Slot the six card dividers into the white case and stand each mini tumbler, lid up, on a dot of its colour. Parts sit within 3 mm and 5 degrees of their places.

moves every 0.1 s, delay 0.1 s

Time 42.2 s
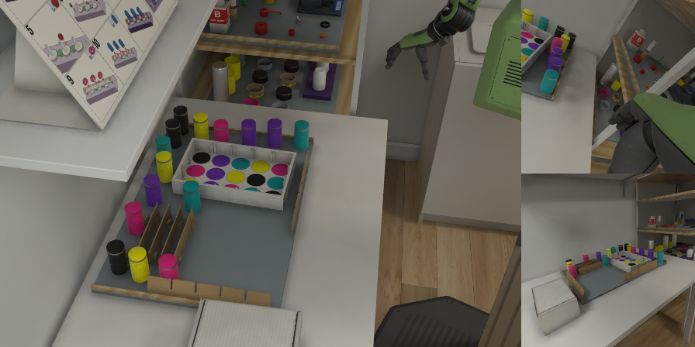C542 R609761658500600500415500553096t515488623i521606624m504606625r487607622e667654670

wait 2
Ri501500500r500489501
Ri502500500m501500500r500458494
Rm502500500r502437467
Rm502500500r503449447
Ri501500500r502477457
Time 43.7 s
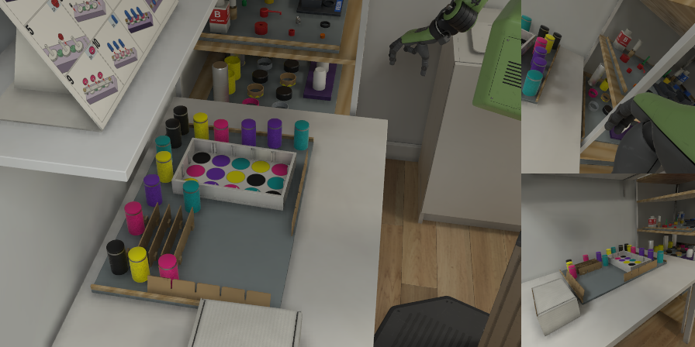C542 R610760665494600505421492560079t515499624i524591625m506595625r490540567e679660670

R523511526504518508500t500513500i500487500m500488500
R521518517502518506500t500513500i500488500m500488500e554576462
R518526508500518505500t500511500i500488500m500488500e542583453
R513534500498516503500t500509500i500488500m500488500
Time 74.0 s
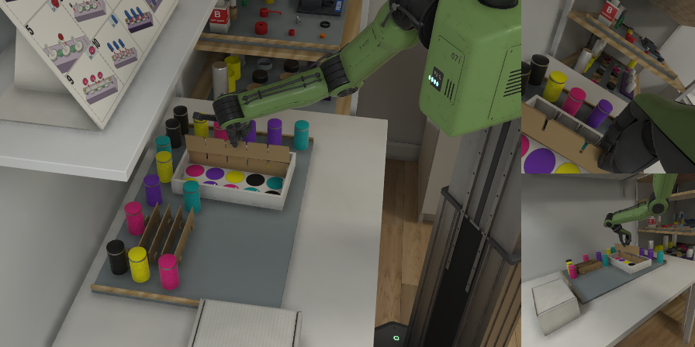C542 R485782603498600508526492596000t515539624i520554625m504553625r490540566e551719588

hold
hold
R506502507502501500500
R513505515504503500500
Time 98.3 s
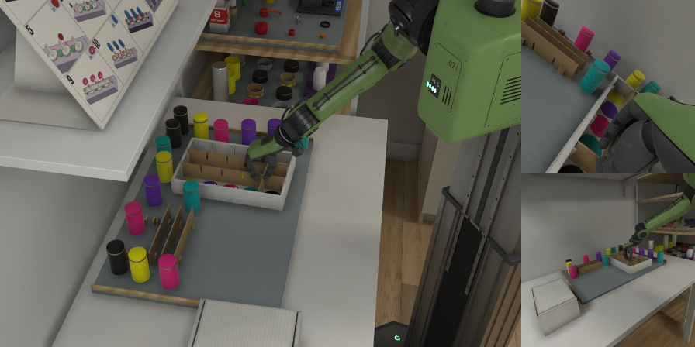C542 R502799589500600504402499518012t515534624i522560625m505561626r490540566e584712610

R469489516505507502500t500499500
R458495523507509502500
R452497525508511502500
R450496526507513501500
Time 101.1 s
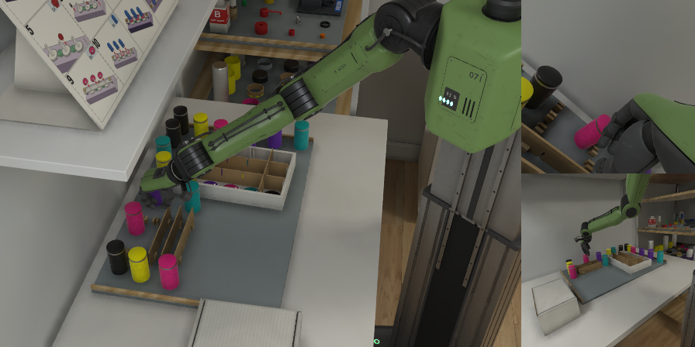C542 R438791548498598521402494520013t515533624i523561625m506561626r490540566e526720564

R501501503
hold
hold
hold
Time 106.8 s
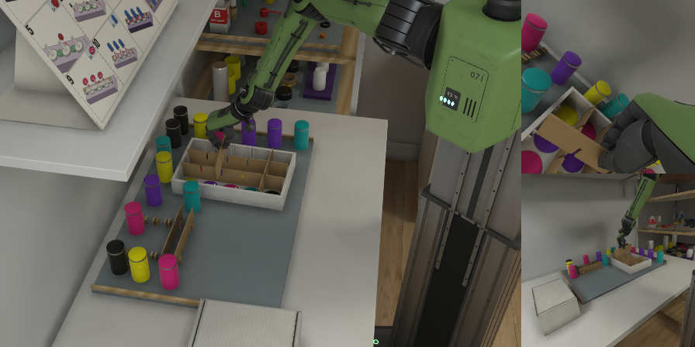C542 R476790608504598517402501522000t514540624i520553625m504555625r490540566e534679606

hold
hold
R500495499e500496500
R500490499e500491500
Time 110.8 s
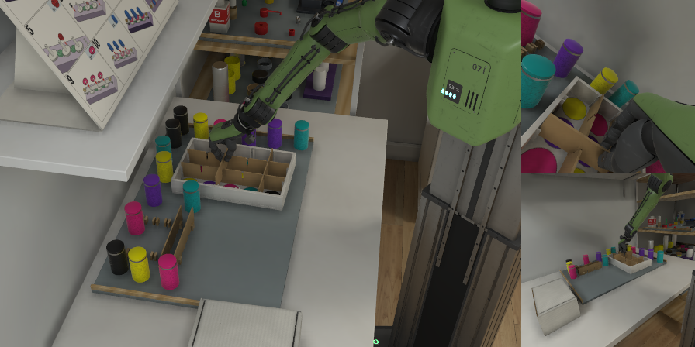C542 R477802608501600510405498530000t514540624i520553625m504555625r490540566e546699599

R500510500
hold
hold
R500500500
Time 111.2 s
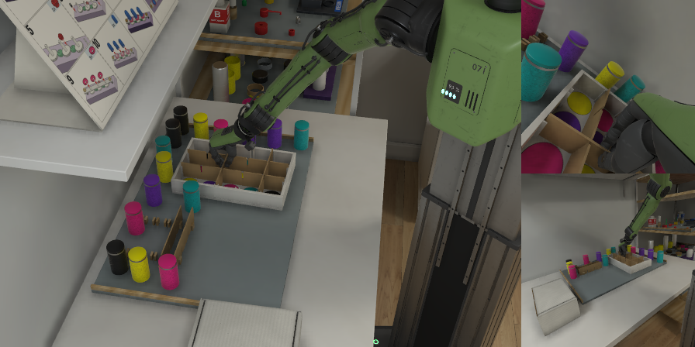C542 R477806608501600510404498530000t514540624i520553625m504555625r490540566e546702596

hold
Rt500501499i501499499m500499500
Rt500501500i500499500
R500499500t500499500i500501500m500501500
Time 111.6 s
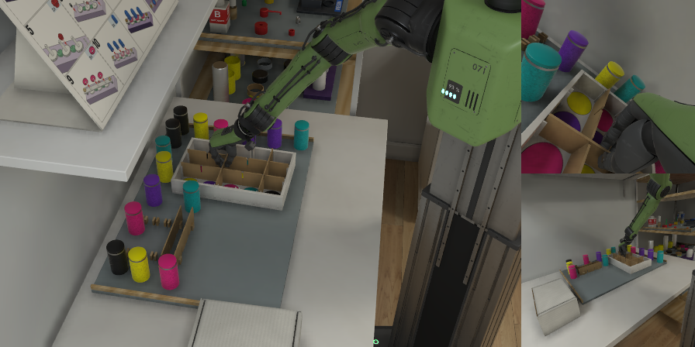C542 R477806608501600510405498530000t514539624i520554625m504555625r490540566e546702596

Rt500499500i499502500m500502500
R500499500t500497500i499503500m500504500
Rt500496500i499504500m499505500
R500497500t500495500i500503500m500502500
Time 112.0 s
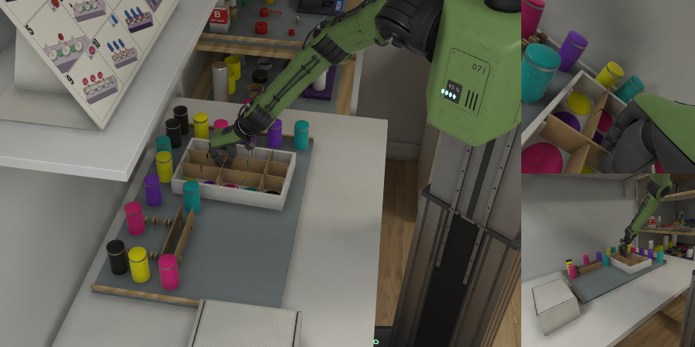C542 R477806608501600510405498530007t514536625i519557625m503559625r490540566e546701597

R500486500t501496500i502503500m502501500
R499476499t501498500i503502500
R494473491500499501500i503502500m502501500
R488475481501498502500
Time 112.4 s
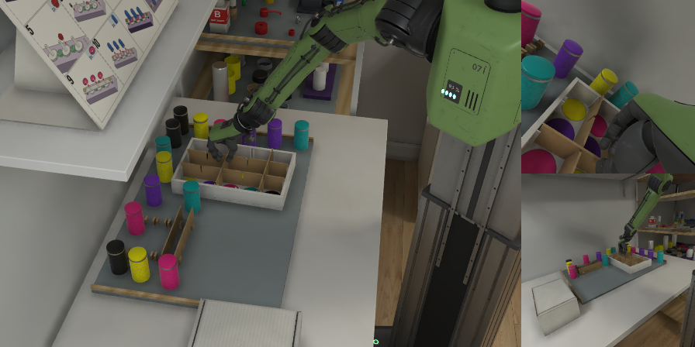C542 R475798607501600510404498529012t515533625i522560625m505560625r490540566e544693602

R479481468502497503500
R471487459503496504500i501501501
R467492453503497505500
R466496451503498504500i501500500
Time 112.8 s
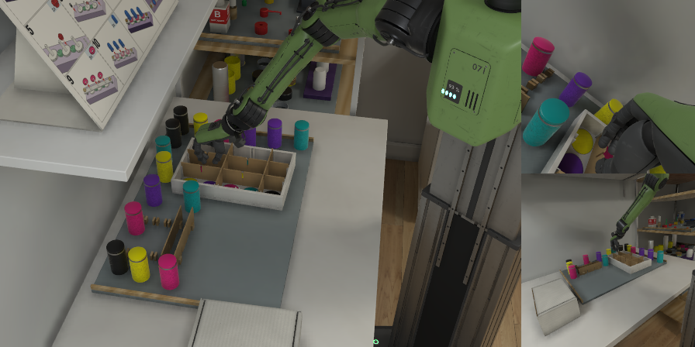C542 R466792594495599513403492525013t515533625i523561626m506561625r490540566e540691601

R468500449502499503500
R471503447m501500500
R475506446500499499500
R478507444499498498500
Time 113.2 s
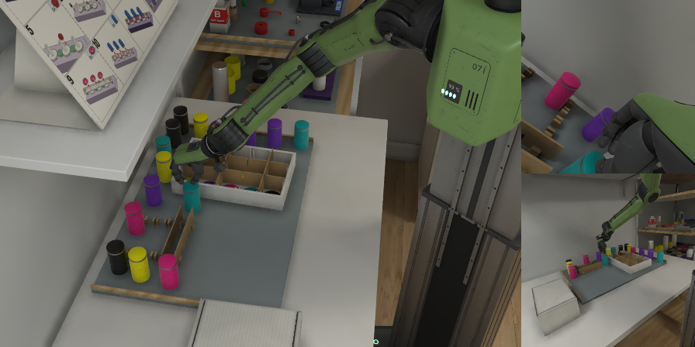C542 R452793569493599515403489523013t515533625i524561625m506561625r490540566e536709584

R483509445498497496500
R486512448498497496500
R491515459498497496500
R495516472497498497500
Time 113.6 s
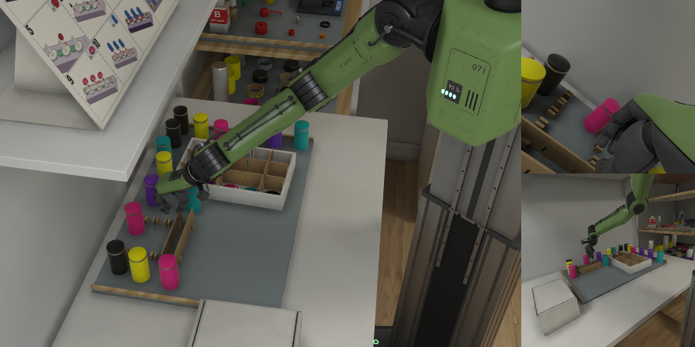C542 R446798548498599512402496520013t515533625i524561625m507561625r490540566e532718565

R498512486498499498500
hold
hold
hold
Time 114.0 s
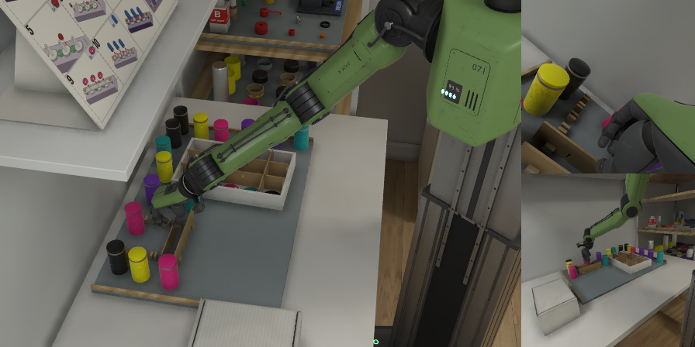C542 R445801544500599511402498519013t515533625i524561625m507561625r490540566e530720561

hold
hold
R500508500
R500515500499500499500
R500518499498500499500
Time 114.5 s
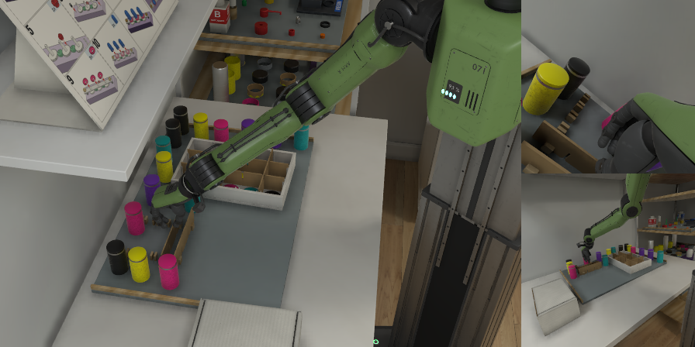C542 R445803545500599510402499519013t515533625i524561625m507561625r490540566e530720558

R500515499
R500509499499500499500
R500502500500500500500
hold
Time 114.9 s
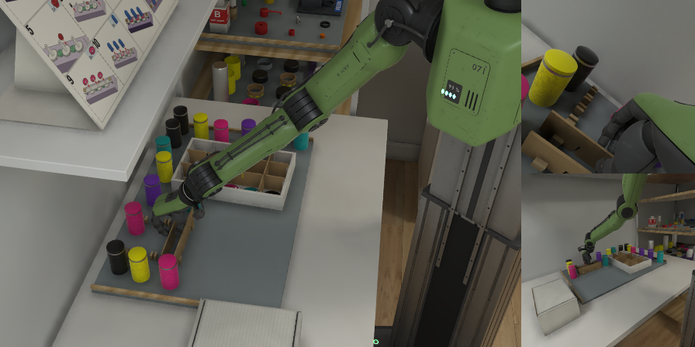C542 R445809544502600508402500519013t515533625i524561625m507561625r490540566e528721555

hold
Rt501506500i498497500m499497501
hold
Rt501507499m499497500
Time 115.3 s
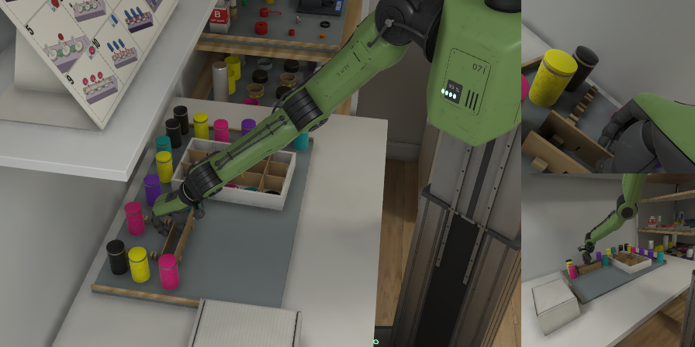C542 R445808544502600508402500519009t515535625i523559625m506560626r490540566e528721555

Rt500505499i499497500m499496500
Ri499497500
Ri499497500m499497500
Rt500502500i499495499m499497499
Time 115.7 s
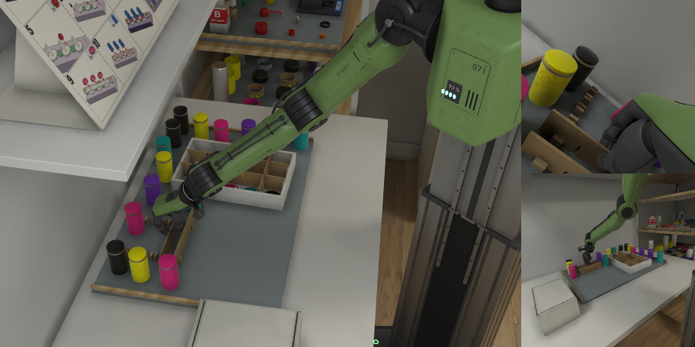C542 R445808544502600508402500519001t516540624i521556625m505556626r490540566e528721555

Rt500504499i499494498m499496498
Rt500505499i500494498m499496498
Rt500507498i500494498m500496498
Ri500494498
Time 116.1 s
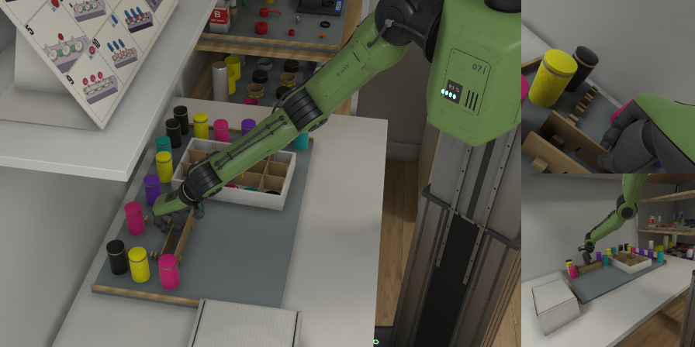C542 R445808544502600508402500519000t515539625i521554625m503554625r490540566e528721555

Rm501497498
R500499500
R500491500501500501500
R501480500502500501500
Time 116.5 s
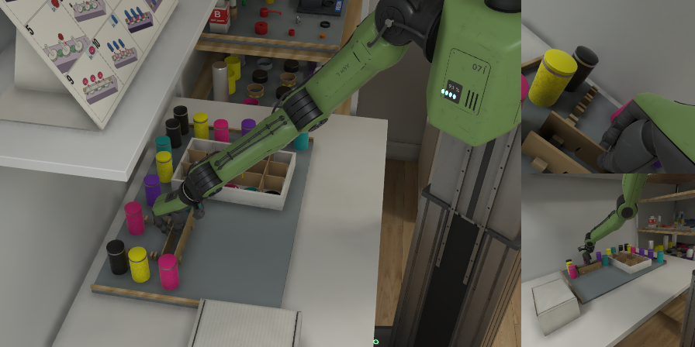C542 R445808544501600508402500519000t515539625i521553625m504554625r490540566e529721556

R501467500503500503500
R501458499503500504500
R501450499504501504500
R502446498505501504500
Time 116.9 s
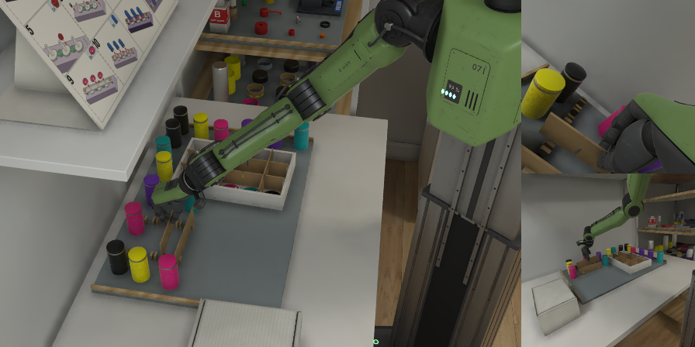C542 R445793544497599513402495519000t515539625i521553625m504554625r490540566e532717568

R501444498506501505500
R501445498507501505500
R501451498507501504500
R501460499506501503500
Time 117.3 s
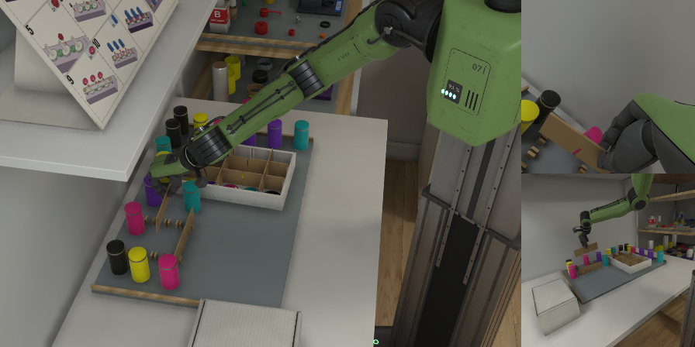C542 R445769544490597522403486519000t515539625i521553625m504554625r490540566e529709578

R500477506504501503500
R499496516501500503500
R499515529498499504500
R500525540496498504500
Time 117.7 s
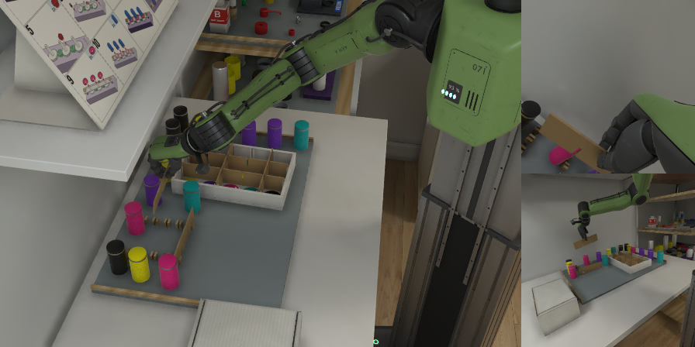C542 R445762549486596526404481519000t515539625i521553625m504554625r490540566e529704584

R503530547494497503500
R506529549493497501500
R509526550492497500500
R511522551491498498500
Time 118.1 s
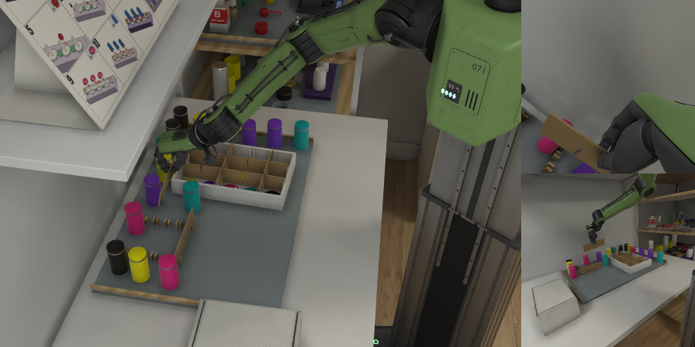C542 R447775568482597516404480517000t515539625i521553625m504554625r490540566e532694595

R513519551491498497500
R515515551491499495500
R517511552491499494500
R519507552491500493500
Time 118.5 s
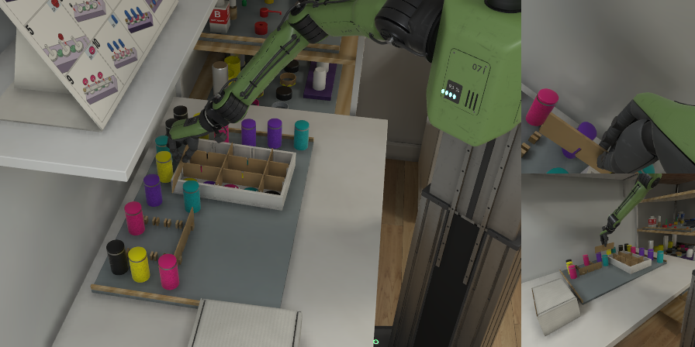C542 R451782587486599504402486517000t515539625i521553625m504554625r490540566e533687599

R521502552491501493500
R522497552491502492500
R523492551491502492500
R524487550491503492500
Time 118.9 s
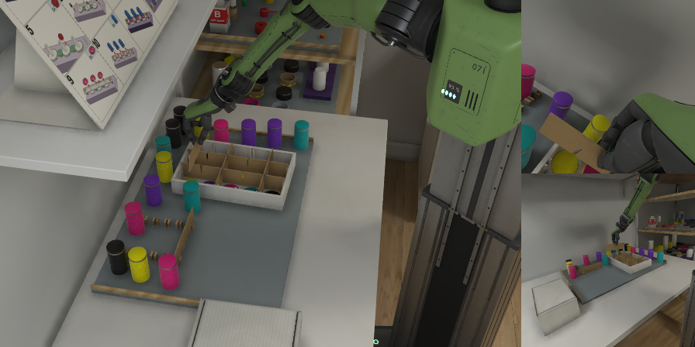C542 R462782611497599489402500520000t515539625i521553625m504554625r490540566e534679604

R525483549492504492500
R526479546492504492500
R527475544492505492500
R527472541493505493500
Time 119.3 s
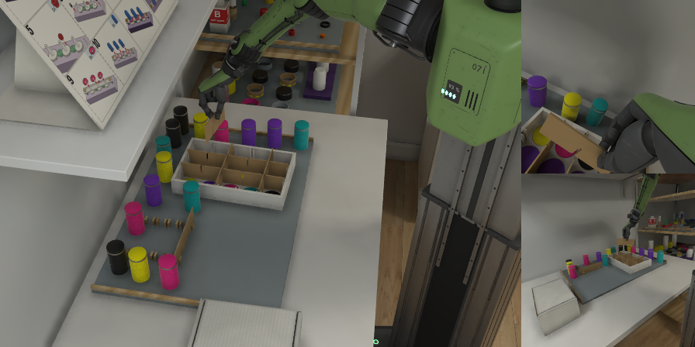C542 R473775631508597477404513524000t515539625i521553625m504554625r490540566e535676606

R527470538493505493500
R527469534494505494500
R525474528495505495500
R521483521497505496500
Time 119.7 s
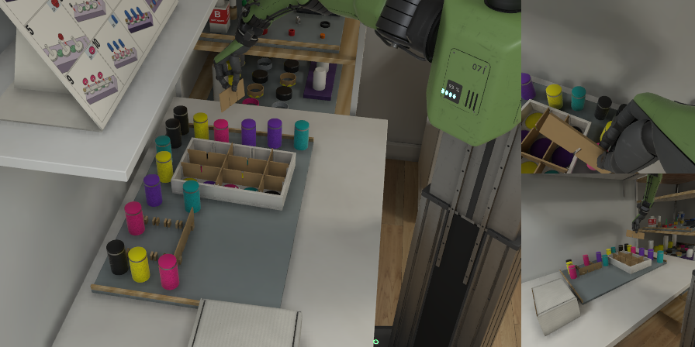C542 R483763645514594468407524529000t515539625i521553625m504554625r490540566e537675607

R513500511501504498500
R505516503505503500500
R501525499507503501500
R500524499508503501500
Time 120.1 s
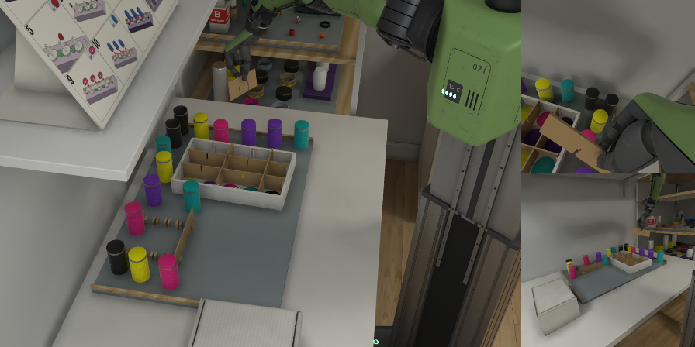C542 R489764651514594469410525536000t515539625i521553625m504554625r490540566e540675608

R500515499505502501500
hold
hold
hold
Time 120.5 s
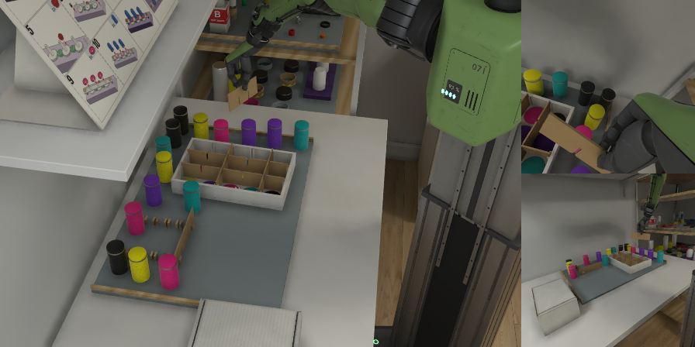C542 R489769650512596474411522539000t515539625i521553625m504554625r490540566e540675608

B500500505
B500500519
R499500499 B500500538
R498500498 B500500553
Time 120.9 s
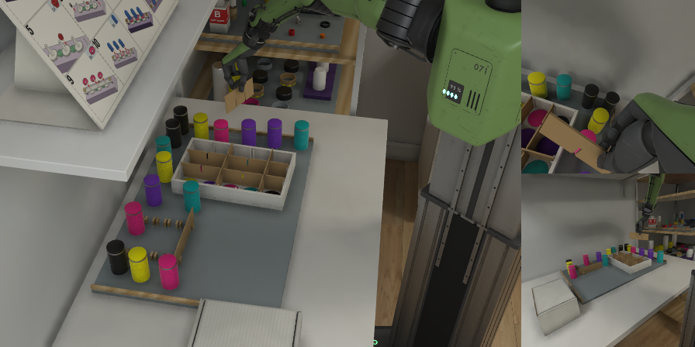C542 R482769644513596475409522535000t515539625i521553625m504554625r490540566e536676604

R497499497 B500500560
B500500560
B500500551
R502500501 B500500535
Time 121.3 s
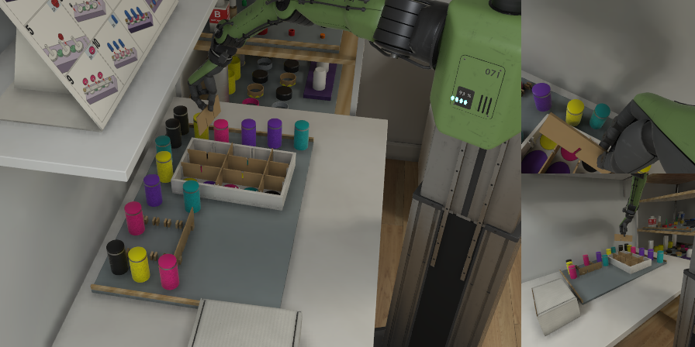C542 R462769619518596478404522519000t515539625i521553625m504554625r490540566e522675590

R502500502 B500500515
R502500503
hold
hold
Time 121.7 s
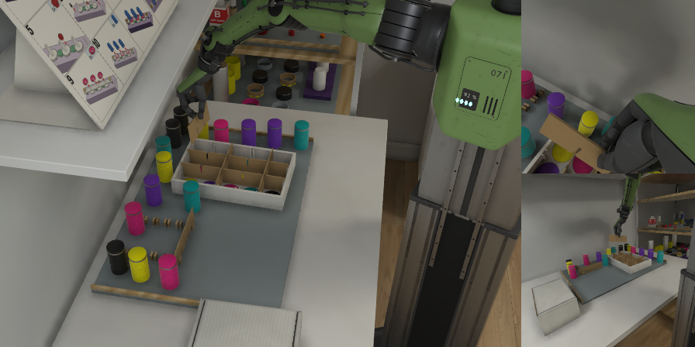C542 R459769616518596478404522516000t515539625i521553625m504554625r490540566e520675587

hold
hold
R501507498502501501500
R503516496504501502500
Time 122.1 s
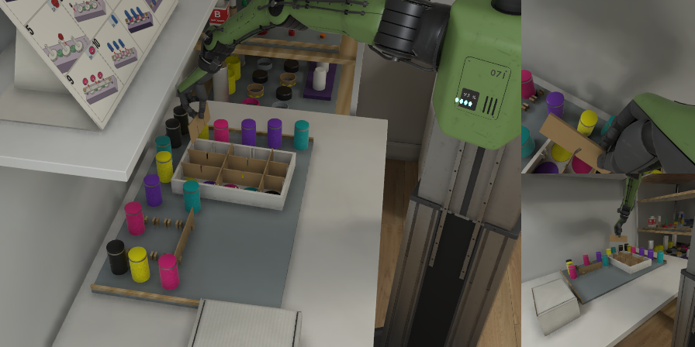C542 R459769616518596478404522517000t515539625i521553625m504554625r490540566e520675588

R503523495507501504500
R502525495509501506500
R501526495511501506500
R502525494511501506500
